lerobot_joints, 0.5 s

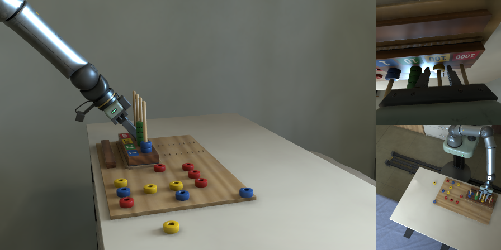R joints -75 57 -32 90 -18 19 78, 519 459 59, 60 -1 -80, 1 100 0, 42. Torso joints 518. Base. Camera 352 -701 371, 26 93 -24, 96 -27 -2
{"j1.pos": -74.6, "j2.pos": 56.5, "j3.pos": -31.7, "j4.pos": 89.9, "j5.pos": -18.4, "j6.pos": 19.2, "j7.pos": 77.5, "grip.pos": 38, "t1.pos": 518.4, "forward.pos": 0.0, "left.pos": 0.0, "turn_left.pos": 0.0}

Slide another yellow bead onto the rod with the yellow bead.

{"j1.pos": -83.1, "j2.pos": 50.3, "j3.pos": -39.9, "j4.pos": 106.6, "j5.pos": -16.8, "j6.pos": 15.9, "j7.pos": 83.9, "grip.pos": 38, "t1.pos": 518.4, "forward.pos": 0.1, "left.pos": -0.1, "turn_left.pos": 0.0}
